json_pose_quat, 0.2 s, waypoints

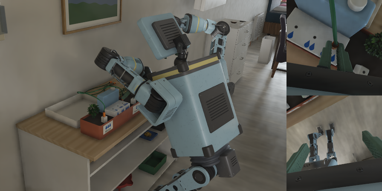R 362 -236 386, 0 0 -100, 0 -100 0, 110. L 447 88 159, 54 31 -78, 50 -86 1, 12. Base. Camera -749 1270 905, 61 -69 -40, -73 -68 5
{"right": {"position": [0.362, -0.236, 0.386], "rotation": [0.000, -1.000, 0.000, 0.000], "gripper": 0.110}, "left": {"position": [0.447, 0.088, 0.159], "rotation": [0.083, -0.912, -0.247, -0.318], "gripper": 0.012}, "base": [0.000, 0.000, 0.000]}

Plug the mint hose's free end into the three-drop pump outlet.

{"left": {"gripper": 0.000}}
